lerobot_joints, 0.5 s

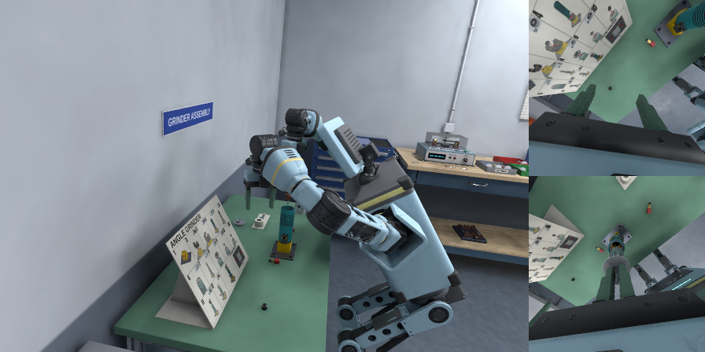R joints 167 1 -90 64 -50 108 100, 452 34 376, 0 0 -100, -51 -86 0, 9. L joints 158 45 -92 82 -69 115 -20, 521 311 314, -1 1 -100, -87 -49 0, 72. Torso joints 291. Base. Camera 328 1366 755, 17 -94 -30, -98 -19 7
{"right_j1.pos": 167.0, "right_j2.pos": 0.8, "right_j3.pos": -90.3, "right_j4.pos": 63.6, "right_j5.pos": -50.5, "right_j6.pos": 107.7, "right_j7.pos": 99.7, "right_grip.pos": 9, "left_j1.pos": 157.7, "left_j2.pos": 45.4, "left_j3.pos": -92.1, "left_j4.pos": 82.0, "left_j5.pos": -68.6, "left_j6.pos": 114.9, "left_j7.pos": -20.1, "left_grip.pos": 66, "t1.pos": 291.3, "forward.pos": 0.0, "left.pos": 0.0, "turn_left.pos": 0.0}

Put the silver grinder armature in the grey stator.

{"right_j1.pos": 166.5, "right_j2.pos": 0.8, "right_j3.pos": -90.3, "right_j4.pos": 65.3, "right_j5.pos": -50.6, "right_j6.pos": 106.4, "right_j7.pos": 100.9, "right_grip.pos": 0, "left_j1.pos": 157.8, "left_j2.pos": 45.4, "left_j3.pos": -92.0, "left_j4.pos": 81.9, "left_j5.pos": -68.6, "left_j6.pos": 114.9, "left_j7.pos": -20.1, "left_grip.pos": 66, "t1.pos": 291.4, "forward.pos": 0.0, "left.pos": 0.0, "turn_left.pos": 0.0}
